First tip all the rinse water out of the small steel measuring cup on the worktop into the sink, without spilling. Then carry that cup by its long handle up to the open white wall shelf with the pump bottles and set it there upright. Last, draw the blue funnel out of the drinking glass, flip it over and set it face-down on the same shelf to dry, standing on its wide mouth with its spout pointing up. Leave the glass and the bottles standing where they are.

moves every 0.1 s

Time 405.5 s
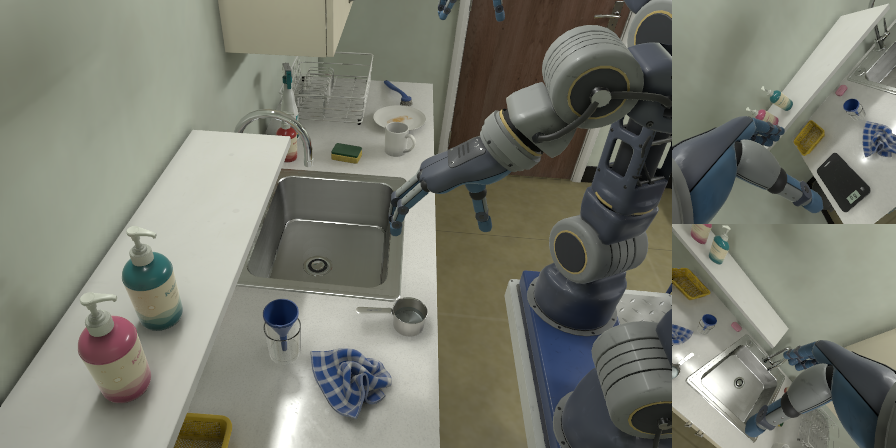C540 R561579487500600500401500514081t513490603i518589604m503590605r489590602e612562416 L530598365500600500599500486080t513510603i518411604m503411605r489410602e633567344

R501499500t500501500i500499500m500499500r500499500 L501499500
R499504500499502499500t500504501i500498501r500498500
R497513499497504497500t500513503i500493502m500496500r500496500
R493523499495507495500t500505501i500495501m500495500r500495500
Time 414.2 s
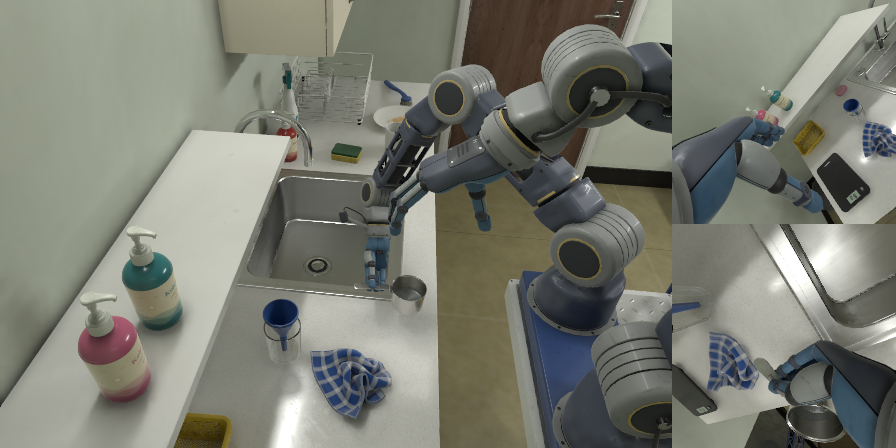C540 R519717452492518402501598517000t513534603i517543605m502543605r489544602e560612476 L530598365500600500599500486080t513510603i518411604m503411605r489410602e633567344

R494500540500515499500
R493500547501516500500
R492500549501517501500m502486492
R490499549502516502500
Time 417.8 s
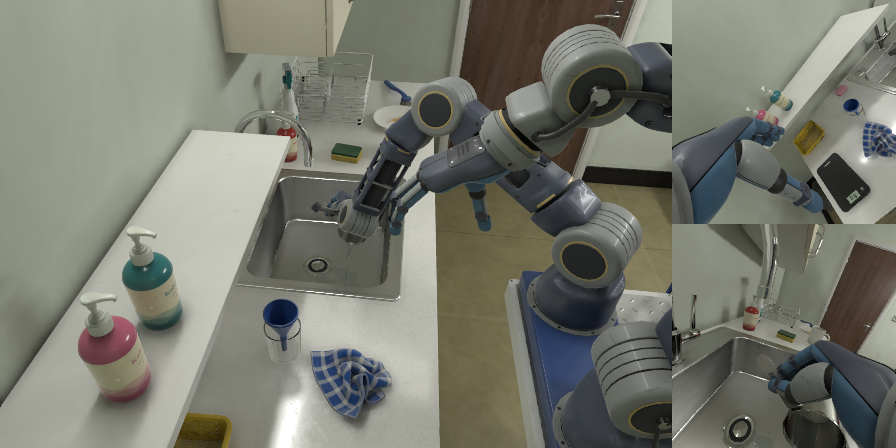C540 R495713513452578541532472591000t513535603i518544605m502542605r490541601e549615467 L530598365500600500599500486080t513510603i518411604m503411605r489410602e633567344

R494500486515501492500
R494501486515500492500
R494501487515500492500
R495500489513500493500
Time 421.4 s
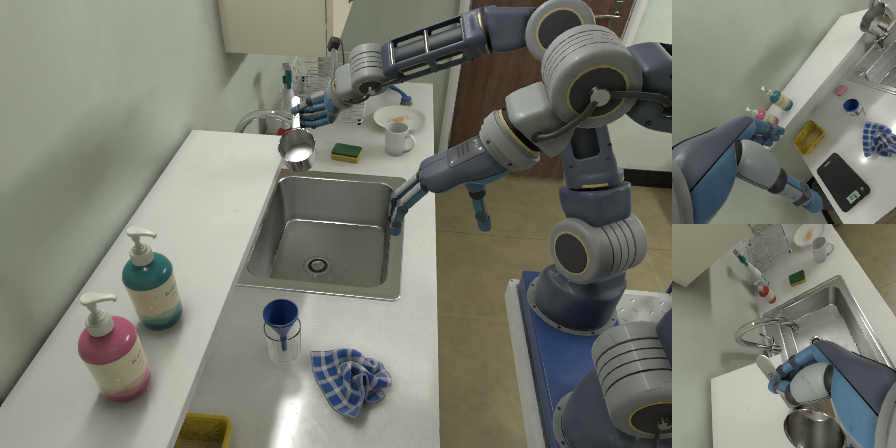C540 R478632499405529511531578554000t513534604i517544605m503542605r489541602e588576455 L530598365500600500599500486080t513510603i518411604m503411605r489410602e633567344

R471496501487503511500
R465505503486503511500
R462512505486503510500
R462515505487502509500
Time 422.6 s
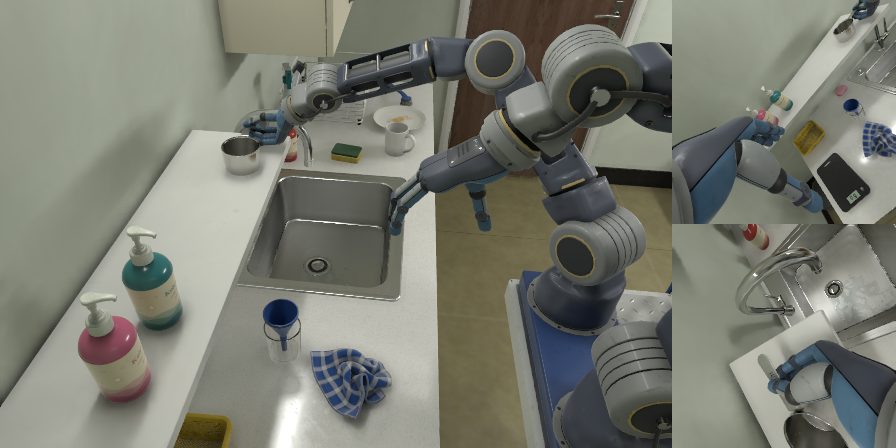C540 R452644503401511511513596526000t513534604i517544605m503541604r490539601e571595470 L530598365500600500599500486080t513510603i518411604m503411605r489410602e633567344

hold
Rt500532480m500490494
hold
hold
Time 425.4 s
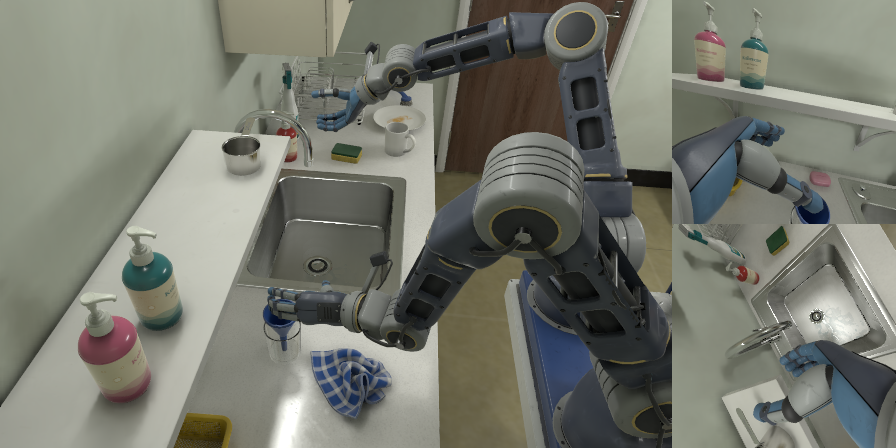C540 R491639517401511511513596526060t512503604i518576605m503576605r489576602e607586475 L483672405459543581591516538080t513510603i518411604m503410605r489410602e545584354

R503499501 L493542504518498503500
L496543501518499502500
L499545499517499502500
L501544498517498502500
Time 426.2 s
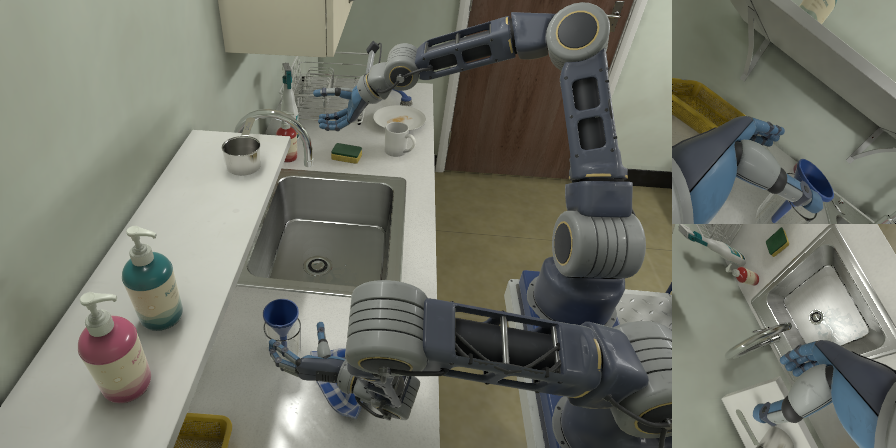C540 R491639517401511511513596526061t512503604i518577605m503576605r489577602e607586476 L480705406454501589589500546080t513510603i518411604m503410605r489410602e515631351

hold
hold
hold
hold
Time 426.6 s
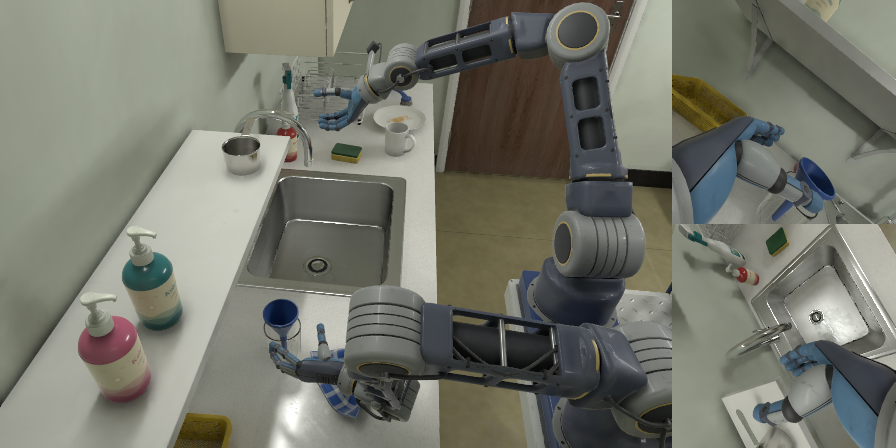C540 R491639517401511511513596526061t512503604i518577605m503576605r489577602e607586476 L480705406454500589589500546080t513510603i518411604m503410605r489410602e515632351

hold
hold
L502498499
hold
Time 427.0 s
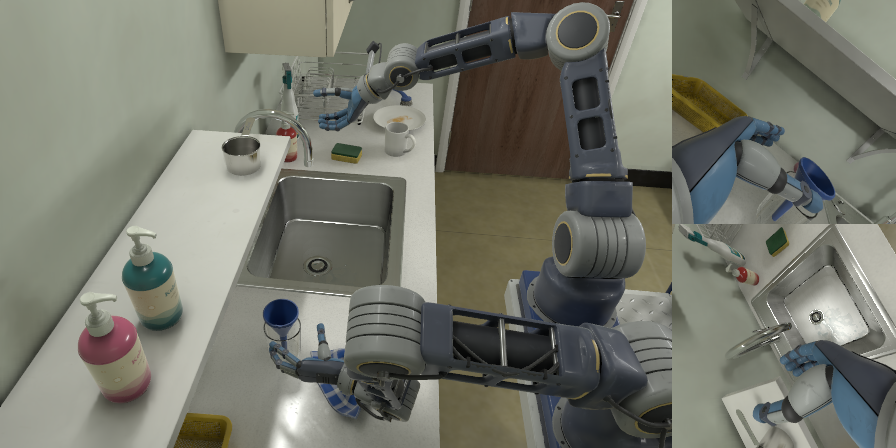C540 R491639517401511511513596526061t512503604i518577605m503576605r489577602e607586476 L480705406454501589589500546080t513510603i518411604m503410605r489410602e515632351

hold
L501499500
hold
Lr500501500
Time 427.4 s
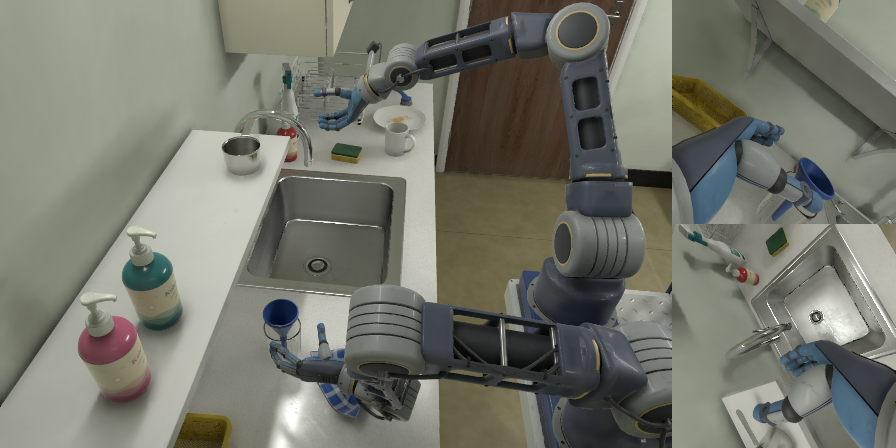C540 R491639517401511511513596526061t512503604i518577605m503576605r489577602e607586476 L481705406454501589589500546080t513510603i518411604m503410605r489410602e515632351

Li501500500m501500500r500517501
Li502500500r501544490
Lm502500500r502553464
Lr502537457
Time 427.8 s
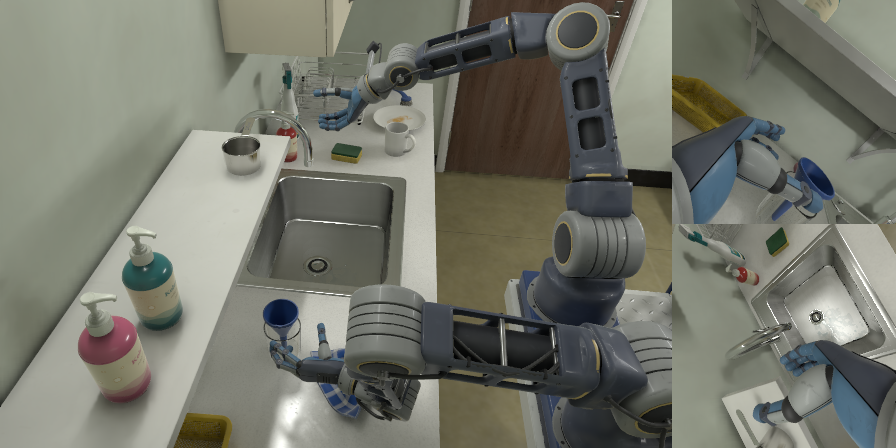C540 R491639517401511511513596526061t512503604i518577605m503576605r489577602e607586476 L481705406454501589589500546080t513510603i519411604m505410605r490454591e515632351

hold
Lr501502487
Lr500501495
L500500500r500499496
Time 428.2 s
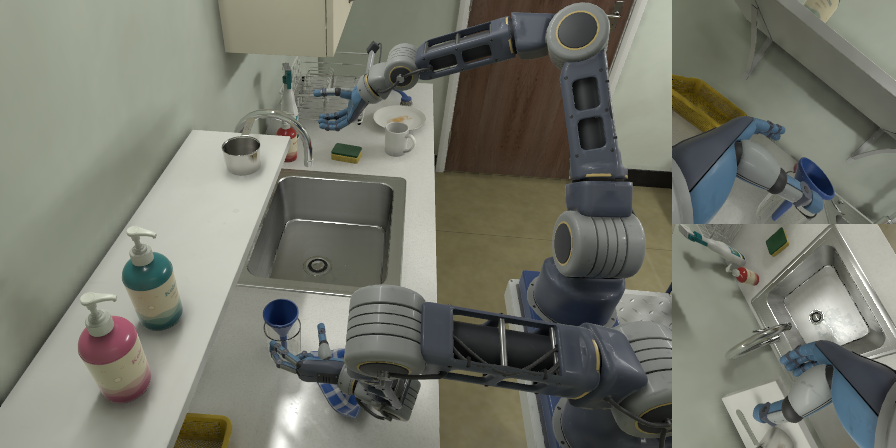C540 R491639517401511511513596526061t512503604i518577605m503576605r489577602e607586476 L481705406454501589589500546080t513511603i520411604m505411605r492467559e515632351

L498504506
L495509513r500499498
L491513521
L488515526
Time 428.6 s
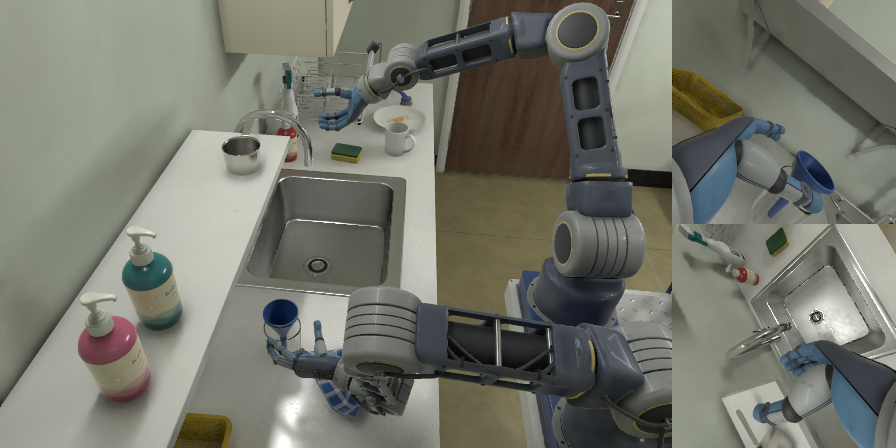C540 R491639517401511511513596526061t512503604i518577605m503576605r489577602e607586476 L478709411454500589589500546080t513511603i520411604m505411605r492466556e515636355

L488511526
L488504523e501508517
L490501519
L494500514
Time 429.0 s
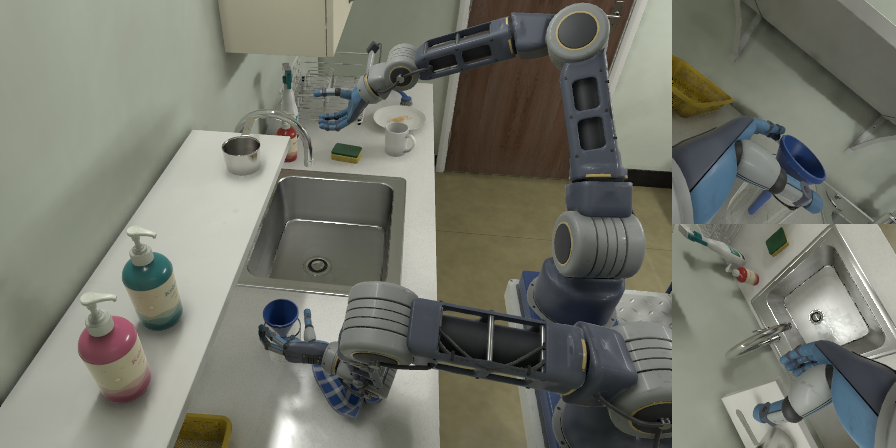C540 R491639517401511511513596526061t512503604i518577605m503576605r489577602e607586475 L472713422454500589589500546080t513511603i520411604m505411605r492466556e515641362

L497499507
hold
hold
hold
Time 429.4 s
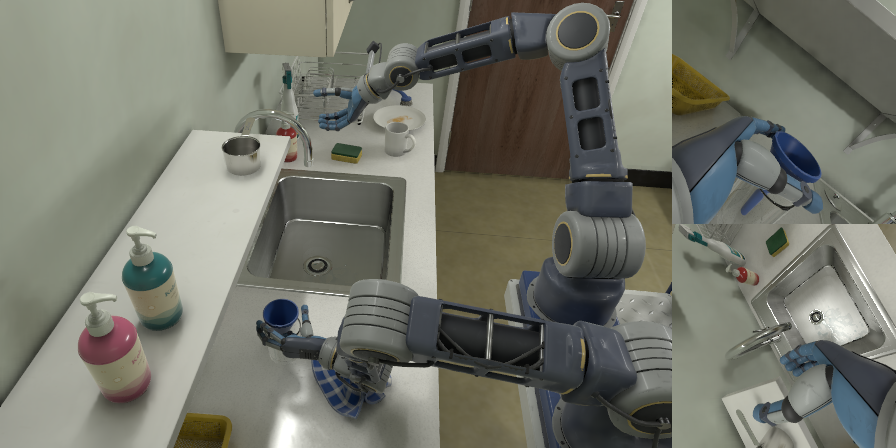C540 R491639517401511511513596526061t512503604i518577605m503576605r489577602e607586476 L471713424454501589589500546080t513511603i520411604m505411605r492466556e515641363

Lt500495501i500508501m500505500
hold
Li500507501m500505500
Lt500494500i500505500m500505500
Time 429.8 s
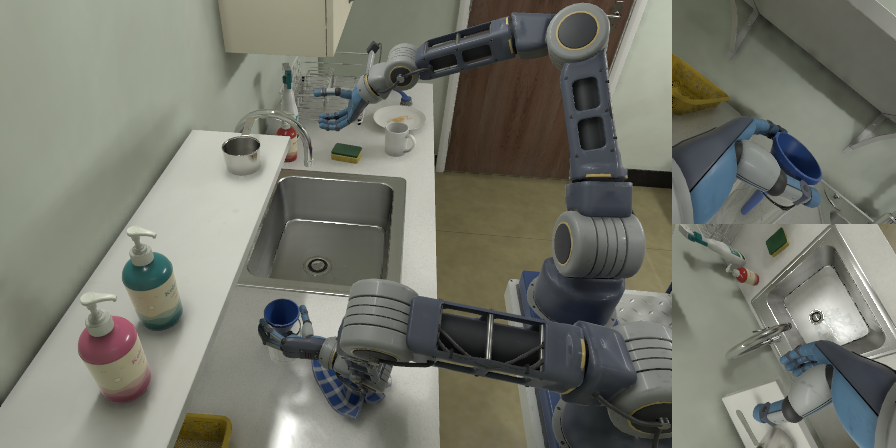C540 R491639517401511511513596526061t512503604i518577605m503576605r489577602e607586476 L471713424454501589589500546076t513506604i520419605m505415605r492466556e515641363

Lt500494500i500505500m500505500
Lt500496500i500501500m500505500
Lt500500501i500499500m500505500
Lm500505500
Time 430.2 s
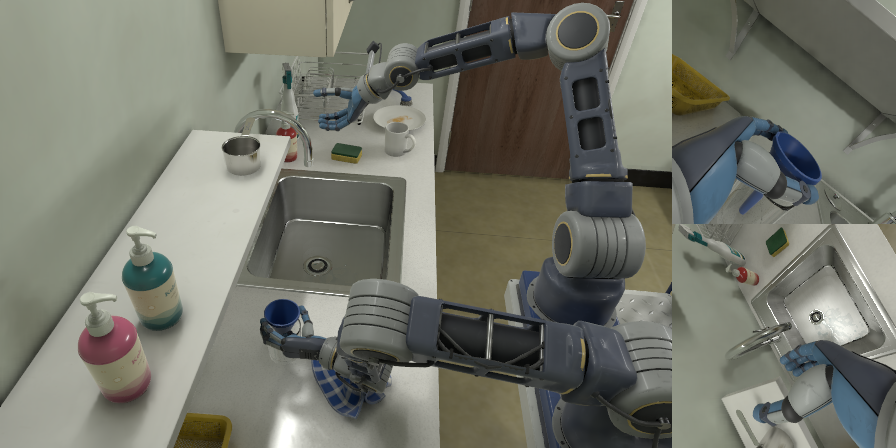C540 R491639517401511511513596526061t512503604i518577605m503576605r489577602e607586476 L471713424454501589589500546070t513503604i520420605m505421605r492466556e515641363

Lm500505500
Lt500501500m500505500
Lm500501500
Lt500495501i500503501m500501500
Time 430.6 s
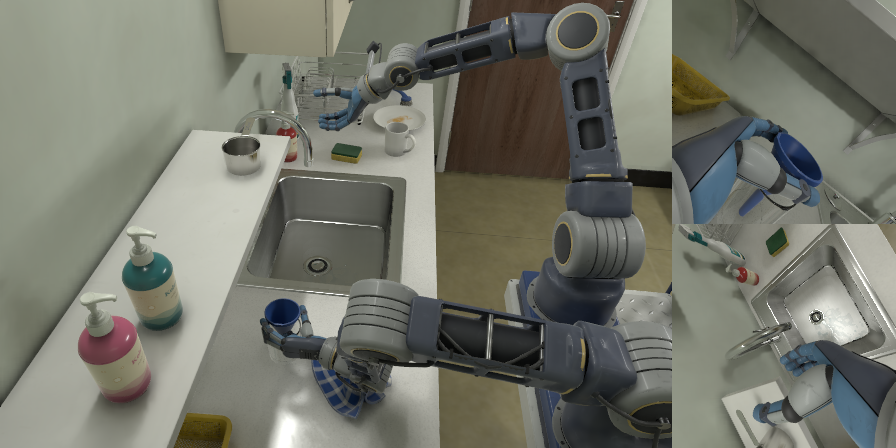C540 R491639517401511511513596526061t512503604i518577605m503576605r489577602e607586476 L471713424454501589589500546070t512505605i520420605m505426605r492466556e515641363

Lt500489502i500505501m500502500r500500498
Lt500488502i500505501m500504500
L501494499t500491501r500500497
L501487499i500505500m500505499
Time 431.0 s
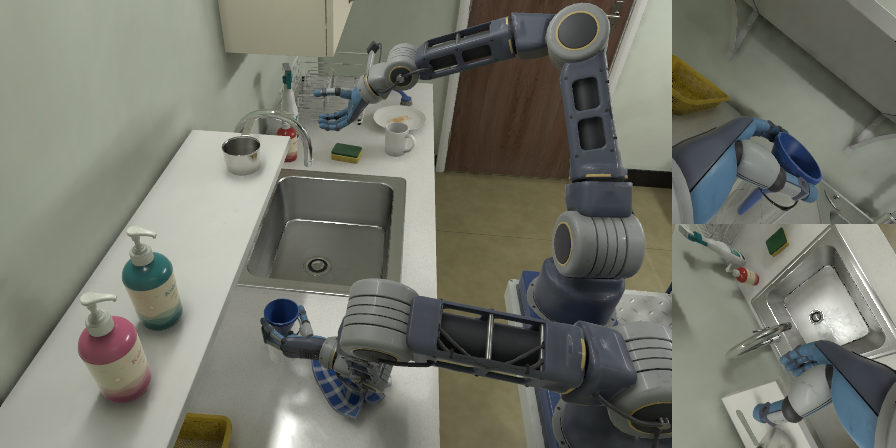C540 R491639517401511511513596526061t512503604i518577605m503576605r489577602e607586476 L471712424454501589589500546066t512502605i520421606m505425605r492466553e515640363

L501477500t501493501r500500498
L501467500r500500498
L501461499t501491501r500500498
L501461499
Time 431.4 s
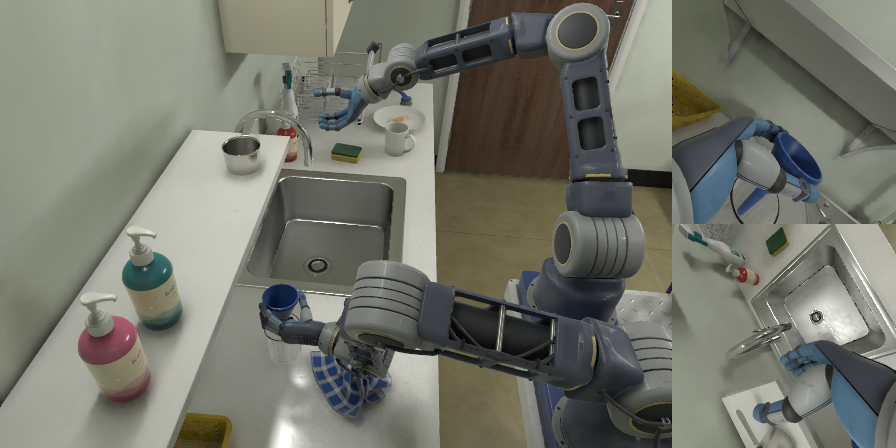C540 R491639517401510511513596526061t512503604i518577605m503576605r489577602e607586476 L472699424454501589589500546066t513503605i520422605m505426605r492466551e517628360

L501466500i499505500m500504500r500500498
L501475500
L501485499
L501493499501500501500t500491501i500505501r500499498
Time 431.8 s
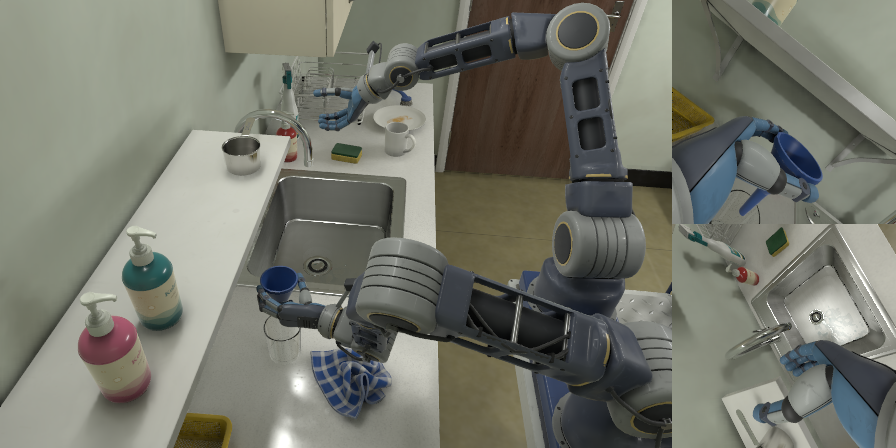C540 R491639517401510511513596526061t512503604i518577605m503576605r489577602e607586476 L472688424454501589589500546065t513502605i519422605m505426605r492466549e520619359

hold
hold
hold
L503493498495501502500t499491501r500499499
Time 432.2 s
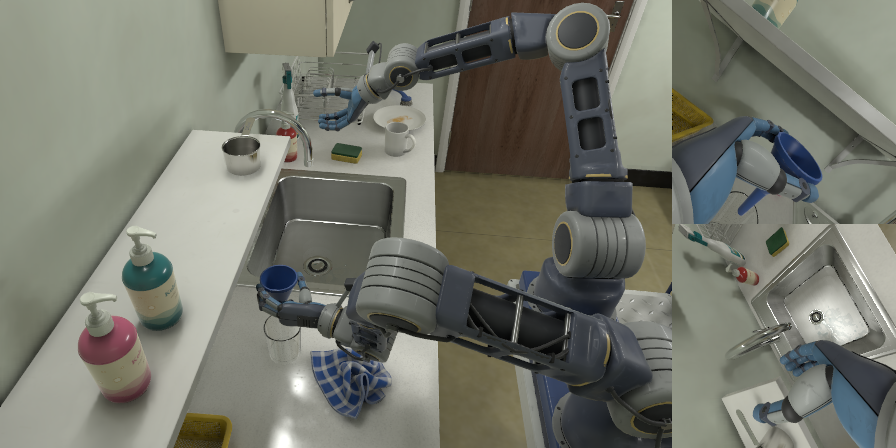C540 R491639517401511511513596526061t512503604i518577605m503576605r489577602e607586476 L472687424454500589589500546065t513502605i520422606m505426605r492465547e520619358

L505486497490501505500
L507480497487502507500
L508477497485502508500
L509476496485502508500
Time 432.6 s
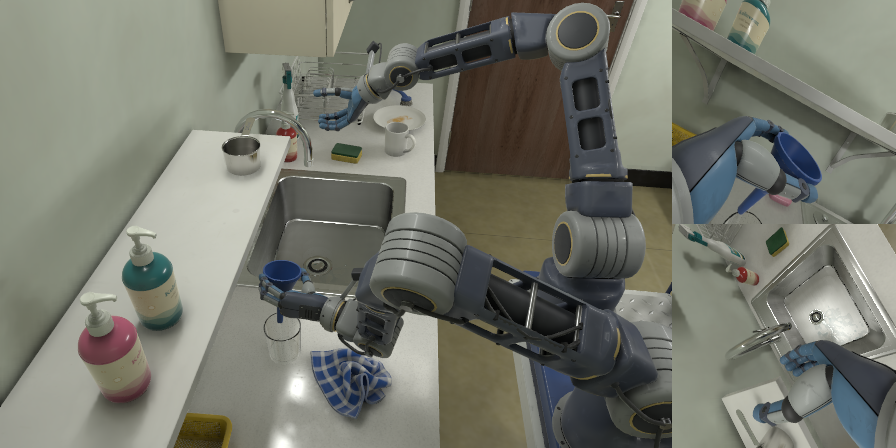C540 R491639517401510511513596526061t512503604i518577605m503576605r489577602e607586476 L474680423455512589589517542065t512502605i520422606m505426605r492464547e525608360

L509476496484502508500
L508476496484502509500
L509476497484502509500
L509476497484502509500
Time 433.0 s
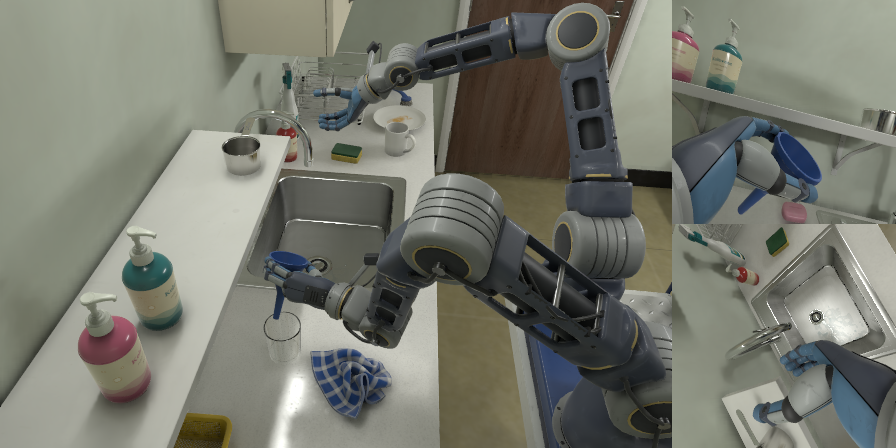C540 R491639517401511511513596526061t512503604i518577605m503576605r489577602e607586476 L477670421455528585586539533065t512502605i520422606m505426605r492464546e534596361

L508477497484502508500t501492501r500499500
L507478496484502508500
L506479497485502509500
L505481498485502510500
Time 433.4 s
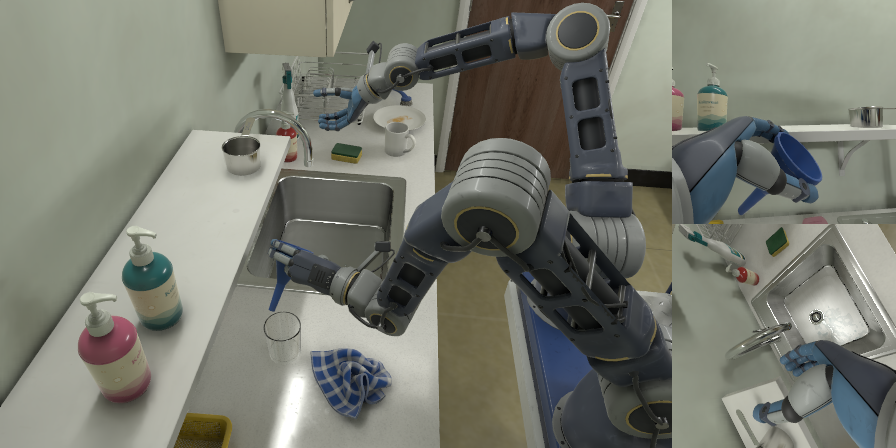C540 R491639517401510511513596526061t512503604i518577605m503576605r489577602e607586476 L480661420453541578581556518065t512502605i520422606m505426605r492463546e544585361

L505482498484501509500
L505483497484501509500
L504484497485501510500
L502485497485501510500
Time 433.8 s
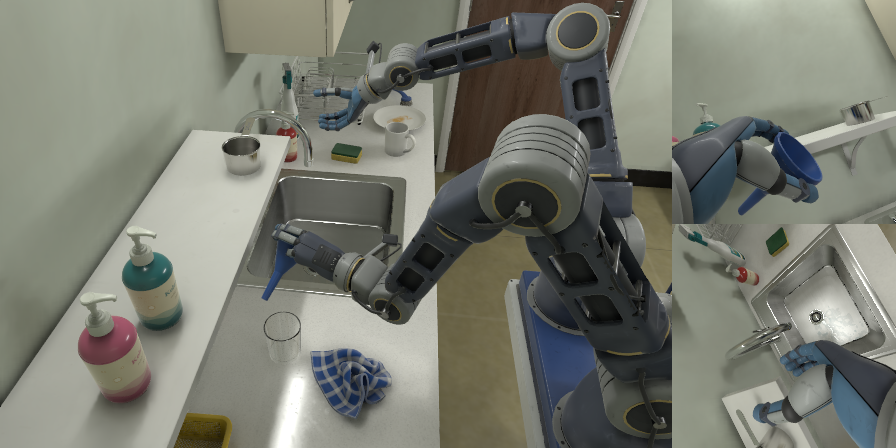C540 R491639517401510511513596526061t512503604i518577605m503576605r489577602e607586476 L481654419447552568571570502065t512502605i520422606m505426605r492463546e553579361

L501486499485501510500
L501488499485500510500
L500489498485500511500
L500490498485501511500
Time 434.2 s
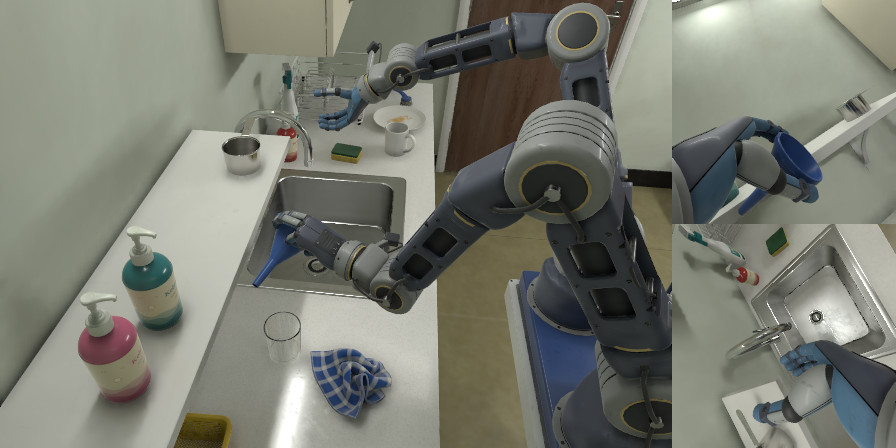C540 R491639517401511511513596526061t512503604i518577605m503576605r489577602e607586476 L481649418439557555559579483065t513502605i520422606m505426605r492463546e559575362

L499491499485501511500
L497492499486500511500
L497493499486500510500
L496494498485500510500
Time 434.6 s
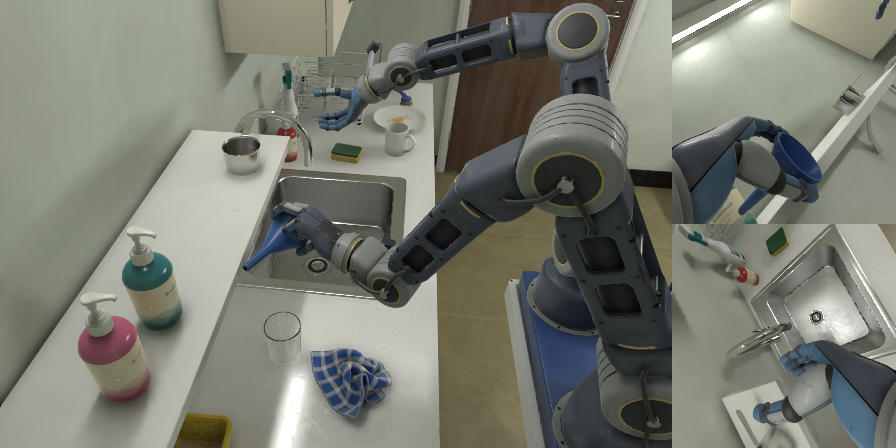C540 R491639517401511511513596526061t512503604i518577605m503576605r489577602e607586476 L479646417430557543545582465065t513502605i520422606m505426605r492463546e561574363

L495494499485500511500
L494494500485501511500
L494495500485501510500
L493496500485501510500
